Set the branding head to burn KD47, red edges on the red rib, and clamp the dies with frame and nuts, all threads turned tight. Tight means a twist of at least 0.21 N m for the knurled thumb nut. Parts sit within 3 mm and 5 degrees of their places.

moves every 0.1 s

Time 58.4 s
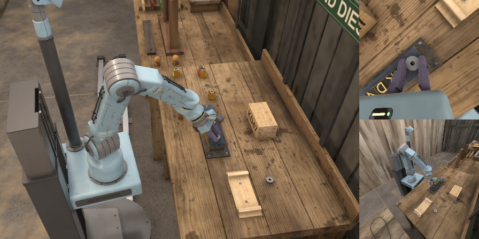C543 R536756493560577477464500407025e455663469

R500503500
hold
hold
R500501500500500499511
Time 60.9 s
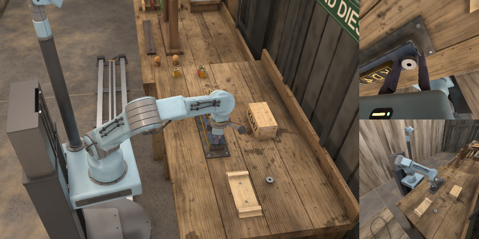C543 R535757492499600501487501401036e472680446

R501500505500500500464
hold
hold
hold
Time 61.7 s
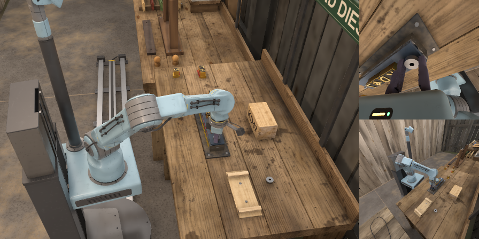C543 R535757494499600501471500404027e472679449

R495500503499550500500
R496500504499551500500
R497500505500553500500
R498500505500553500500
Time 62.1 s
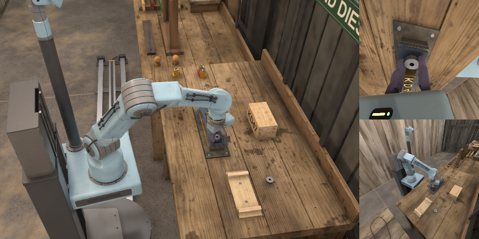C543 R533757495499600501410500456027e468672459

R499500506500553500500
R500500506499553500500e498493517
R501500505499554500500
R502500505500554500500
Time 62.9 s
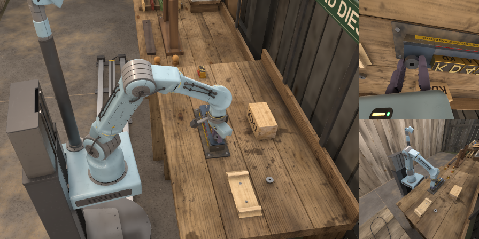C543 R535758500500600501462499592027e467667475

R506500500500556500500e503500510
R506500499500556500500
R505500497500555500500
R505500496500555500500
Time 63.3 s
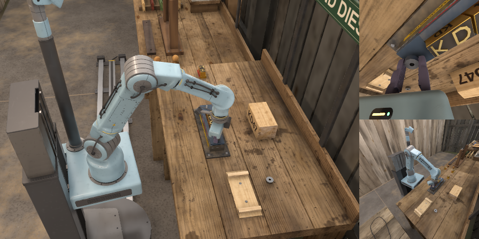C543 R537758500500600501543499590027e469667480

R504500495500555501500
R503500494500556500500
R502500494500556500500
R501500493500555500500e500499506
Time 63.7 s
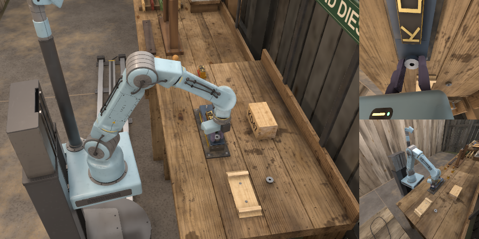C543 R539758498500600500596500529027e469666485

R500500493500554500500e499499505
R498500493500555500500e498499507
R497500494500556500500
R497500495500548500500
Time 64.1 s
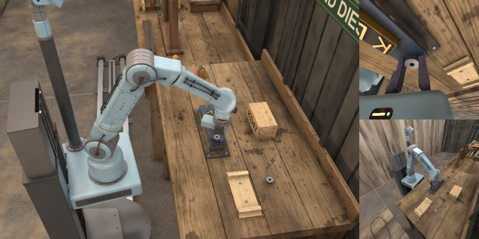C543 R539758495500600500587500450027e468666488

R497500496500540500500
R498500498500525500500
R499500499
hold
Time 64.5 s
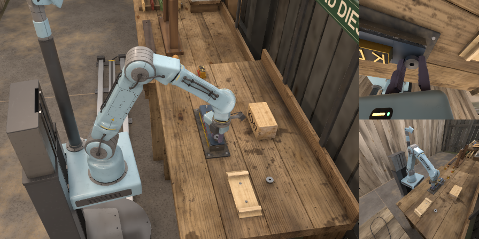C543 R538758494499600500561500421027e468665490

R500500500500500500500
hold
R500500500500500500510
hold
hold
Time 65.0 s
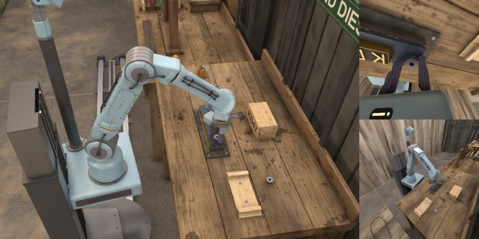C543 R538758494500600500561500421037e468665490

hold
R500500500500499500500
R502500500500487500500
R505500500500472500500
R506500502500458500500
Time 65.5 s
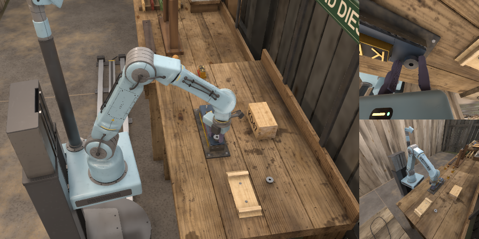C543 R539758494500600500575500434037e468666489

R505500505500449500500
R503500508500446500500e504502489
R501500509500443500500e503502488
R499500508500442500500e501502489
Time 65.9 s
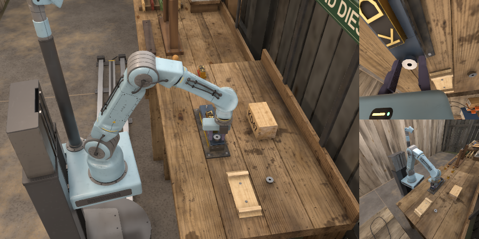C543 R541758497500600501600500508037e470667485

R497500509500442500500e500501491
R495500507500443500500e499500491
R494500506500444500500e498500490
R493500505500445500500e498500490
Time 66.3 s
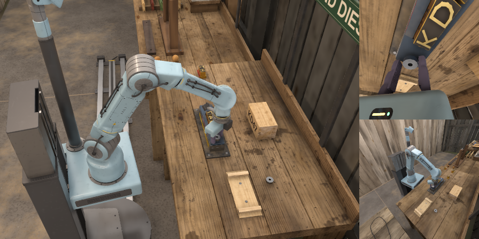C543 R539758500500600501567499574037e470667480

R492500504500445500500e497500490
R492500501500445500500e496500489
R492500499500445500500e496500488
R492500498500446500500e496500487
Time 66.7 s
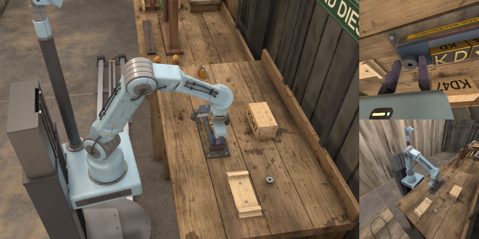C543 R535758501499600501481499598037e468667476

R492500497500445500500e496501485
R493500495500445500500e496502484
R494500494500445500500e497503484
R496500493500448500500e498504483
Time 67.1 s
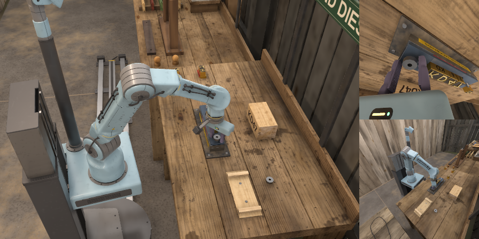C543 R532758499499600501415499553037e467668469

R498500492500447500500e500505481
R499501492500448500500e501506481
R501501493500448500500e502508480
R502500493500448500500
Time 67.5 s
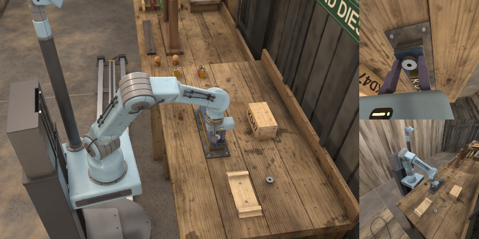C543 R532758496499600500403499477037e467671461

R504500493501447500500
R505500494501448501500e509516474
R506501496500451500500e512520472
R507501499500456500500e512517479
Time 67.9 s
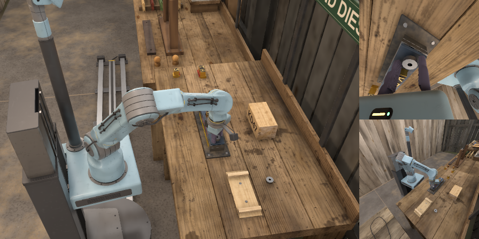C543 R534758493499600501446500416037e470677450

R505500502500469500463e509510491
R503500502500485500500
hold
hold
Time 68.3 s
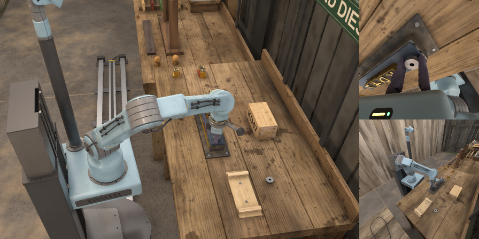C543 R535758494499600501472500404026e473680448

R500500500
hold
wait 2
R498500501500516500500
R497500502500532500500
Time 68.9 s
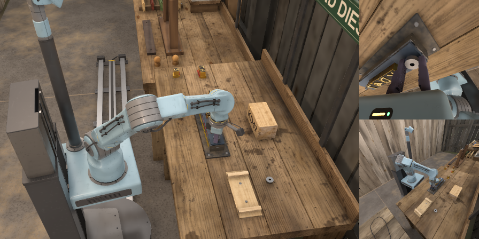C543 R535758494499600501464500407025e472679449

R496500503500543500500e491483523
R496500503500550500500
R496500504500553500500
R497500505500553500500
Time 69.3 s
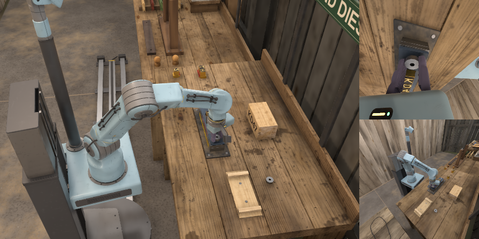C543 R533758495499600501412500453025e469672458

R498500505499553500500
R499500505499555500500
R501500505500555500500e498494518
R502500505500556500500e500495516
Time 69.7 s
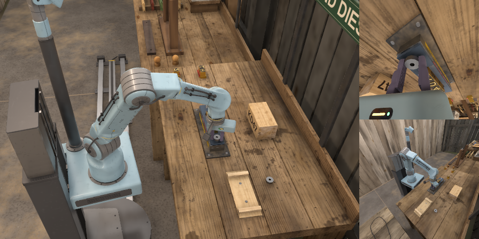C543 R533758498499600501405499531025e467669467

R503500504500555500500e500496516
R504500504500555500500e501497516
R504500503500556500500e502497516
R505500502500556500500e502498515
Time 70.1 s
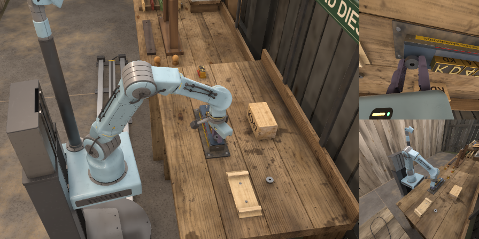C543 R535758500500600501459499591025e468667473

R505499501500555501500e503499513
R505499499500554501500
R505500498500556500500
R505500497500555500500
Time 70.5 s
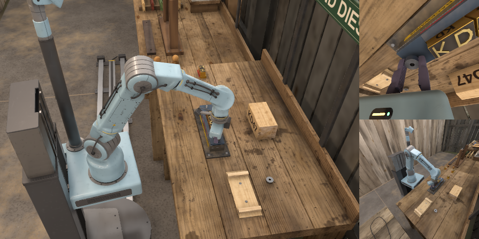C543 R537758500500600501539499592025e469667479

R504500496500556500500
R504500495500556500500
R503500494500555500500e501500507
R502500494500556500500e500500506
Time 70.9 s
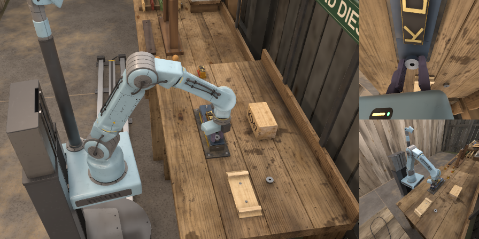C543 R539758498500600500594500534025e469666484

R501500494500556500500
R499500494500554500500
R498500494500554500500
R498500495500551500500
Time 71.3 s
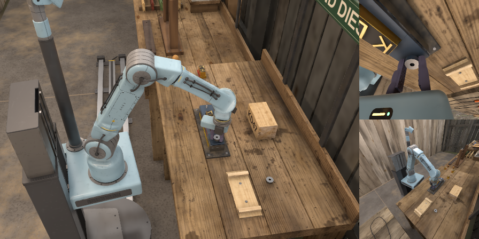C543 R539758495499600500589501453025e469666488

R497500496500543500500
R498499497500527500500
R500499498500511500500
R500499499
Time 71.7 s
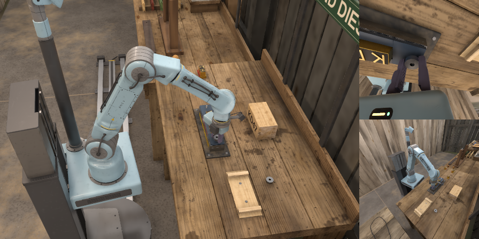C543 R538758494499600500561501420025e468665490

hold
R501499499500499500511
hold
hold
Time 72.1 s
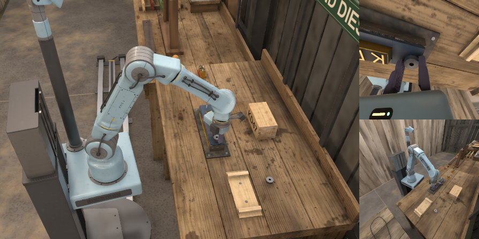C543 R538758494499600500561501421035e468665490

hold
hold
R502501500500489500500
R505501500500475500500
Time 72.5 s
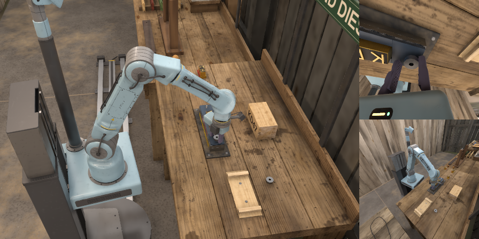C543 R539758494499600500566501424036e468666490

R506500502500461500500e505502489
R504499506500451500500
R502500508500445500500
R501501509500444500500
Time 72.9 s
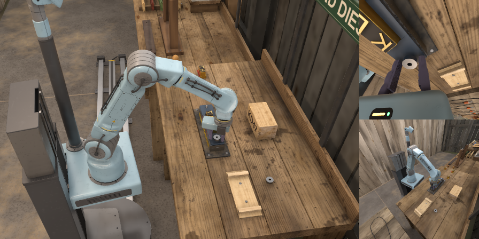C543 R540758496500600500599500483036e470666486

R500500508500445500500
R498500508500446500500
R496500507500446500500e499502489
R494500506500445500500e499501487
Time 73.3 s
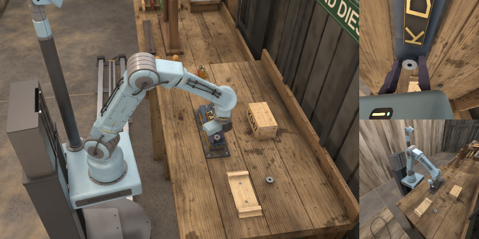C543 R540758499500600501579500561036e470667482

R493500505500444500500e498500489
R493500505500444500500e497500490
R492500502500445500500e497501489
R491500500500445500500e496500488
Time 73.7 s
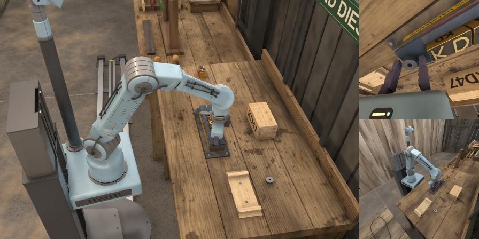C543 R536758501499600501509499600036e469667477

R492500499500445500500e496500487
R492500497500444500500e496501486
R493500495500446500500e496502485
R494500495500448500500e497502484
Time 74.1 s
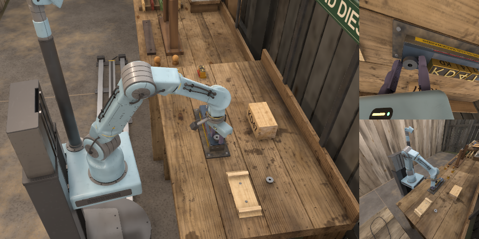C543 R533758500499600501433499574036e467668471

R495500494500447500500e498503483
R497500493500447500500e499504482
R499500492500447500500e501506481
R500500492500447500500e502508480
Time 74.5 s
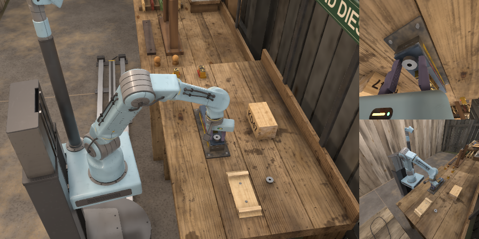C543 R532758497499600501400499504036e467669463

R501500492500448500500
R503501492500447500500
R505501493500447500500
R506500495500447501500
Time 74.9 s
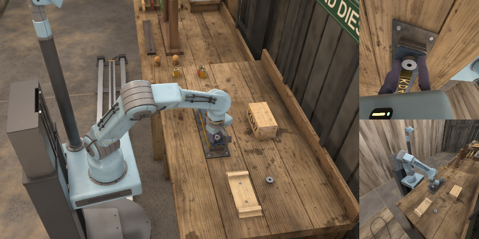C543 R533758494499600500427500432036e469673455

R506500497501451501500e512520474
R506500500501457500500e513522474
R506500501500466500464e510515485
R503500503500481500500
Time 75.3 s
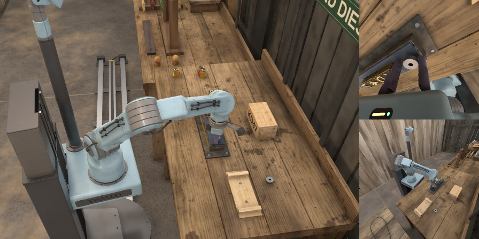C543 R535758493499600501482500402036e473681447

hold
hold
hold
hold
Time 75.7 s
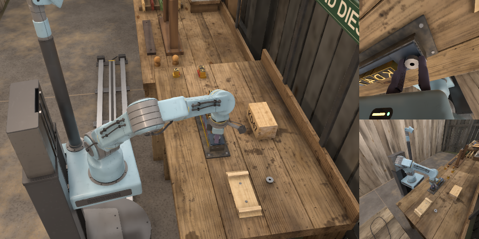C543 R535758494499600501487501401025e474681446

hold
hold
R499501500500515500500
R497501501500531500500
R496501502499543500500e491482522
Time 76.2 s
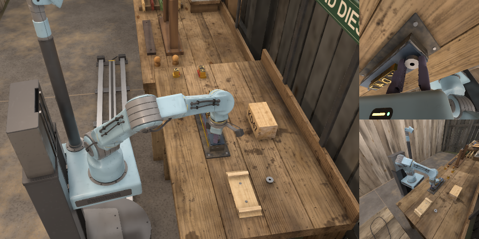C543 R535758494499600501459500409025e473680448

R496501503499549500500e490480526
R496501504500552500500
R497501504500553500500
R498500505499553500500
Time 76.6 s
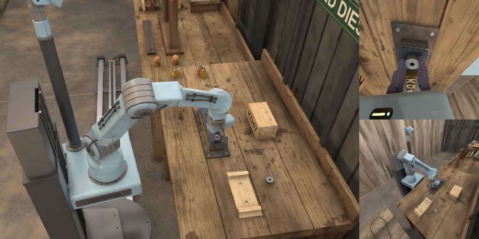C543 R533758496499600501407500464025e469672458

R498500505499553500500
R500500505500553500500
R501500505500555500500e499494517
R502500505499555500500e500496516
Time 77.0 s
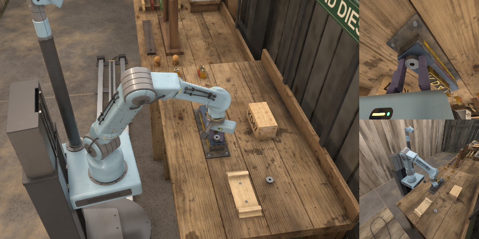C543 R533758498499600501409499542025e468669466

R503500504500556500500
R504500504500556500500
R504500503500555501500
R505500502500555501500
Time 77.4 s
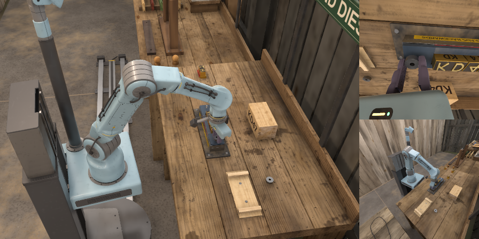C543 R535758500500600501469499595025e468667474

R505500501500556500500
R505500499500556500500e503499510
R505500498500556501500
R505500497500556501500
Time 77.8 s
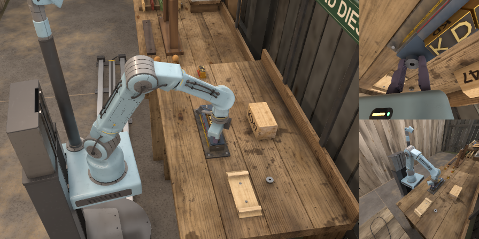C543 R538758499500600501550500587025e469667479

R504500496500556500500
R503500495500554500500
R503500495500555500500
R502500494500555500500
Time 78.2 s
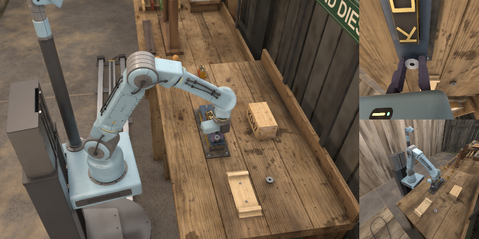C543 R539758497500600500598500521025e469666484

R501500494500555500500e499499506
R499500494500555500500e498499505
R498500494500556500500
R498500495500550500500
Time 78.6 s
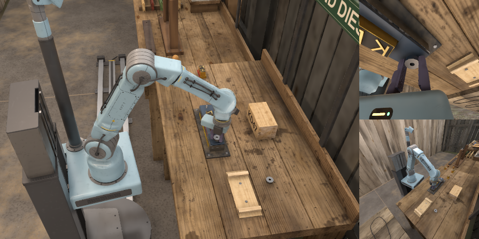C543 R539758495499600500582501443025e469666487

R498500496500541500500
R498500497500526499500
R500500499500511499500
R500500499
